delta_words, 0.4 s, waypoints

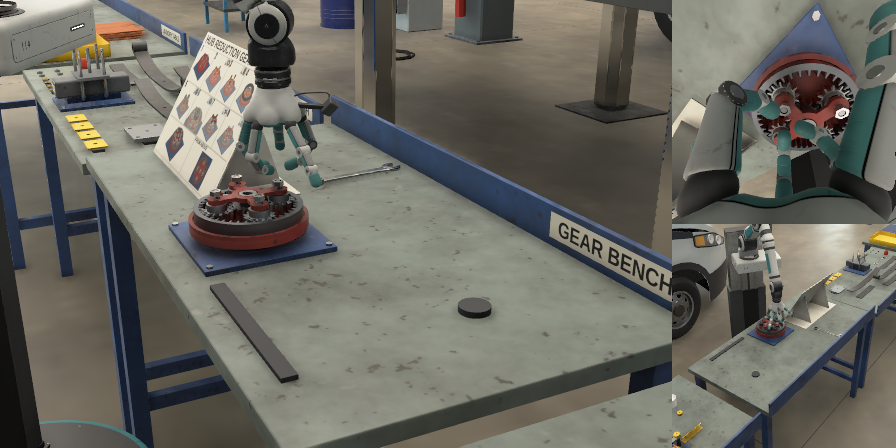R -109 466 1433, 0 100 0, -95 0 -32, 26, tips 0 -21 133, 109 -35 132, 12 17 132, -12 17 133, -110 -36 132. Base. Camera 584, -1 37 93, 100 2 0

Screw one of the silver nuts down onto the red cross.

R right 1 up 20 tipaway 0 open 1t500500500i504499496m500500500r500500500l497500497 B500500500
